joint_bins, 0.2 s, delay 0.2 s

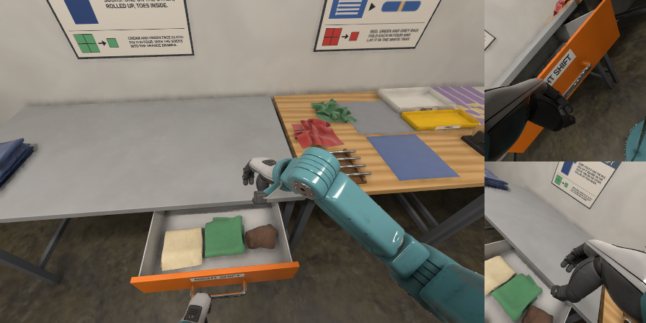R joints 31 24 -39 124 22 -85 44, 442 -66 1008, 4 24 -97, 97 21 9, 42, tips 15 19 124, 21 76 125, 4 76 125. L joints -15 22 -49 105 -32 -50 55, 231 87 724, 2 -1 -100, -98 22 -2, 5, tips 15 -37 125, 21 -57 125, 4 -57 125. Torso joints 390. Base. Head -6 46. Camera 122 -8 1448, 69 -7 -72, -10 -99 0

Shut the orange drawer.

128 128 128 128 128 128 128 111 128 128 128 128 128 128 128 128 128 131 126 129 124 126 131 129 23 128 128 128 128 128 128 128 128 128 128 128 128 128 128 128
